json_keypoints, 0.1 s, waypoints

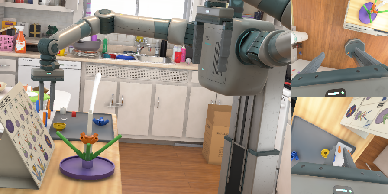R 706 -360 1023, 0 1 -100, 100 1 0, 31. L 403 380 1343, 0 0 -100, 0 -100 0, 128. Camera 1136 1488 1519, -43 -88 -22, -90 42 9
{"right": {"points": [706.0, -361.4, 1143.3, 680.3, -360.3, 1023.3, 731.4, -359.9, 1023.2]}, "left": {"points": [403.0, 379.9, 1463.1, 402.8, 305.9, 1343.1, 402.6, 453.9, 1343.1]}}

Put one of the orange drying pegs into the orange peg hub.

{"right": {"points": [709.0, -379.3, 1134.8, 683.5, -380.1, 1014.8, 734.6, -379.9, 1014.8]}, "left": {"points": [402.5, 379.3, 1463.3, 402.5, 305.4, 1343.2, 402.3, 453.4, 1343.4]}}
